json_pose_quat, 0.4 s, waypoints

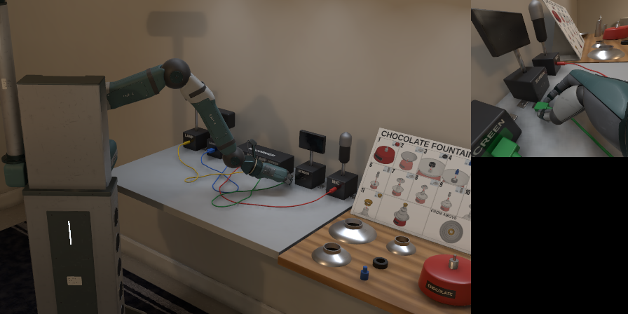R 207 -698 23, 62 -48 -62, -60 -80 1, 10, tips 15 26 124, 16 56 126, 6 45 63. Base. Camera -1898 -508 946, 93 0 -37, 0 -100 1
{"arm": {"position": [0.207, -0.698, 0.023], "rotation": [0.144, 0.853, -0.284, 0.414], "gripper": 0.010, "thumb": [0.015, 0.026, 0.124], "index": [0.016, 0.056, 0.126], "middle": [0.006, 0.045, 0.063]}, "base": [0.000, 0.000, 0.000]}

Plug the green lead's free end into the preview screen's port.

{"arm": {"position": [0.178, -0.699, 0.036], "rotation": [0.152, 0.833, -0.314, 0.428], "gripper": 0.000, "thumb": [0.017, 0.034, 0.122], "index": [0.017, 0.048, 0.123]}}
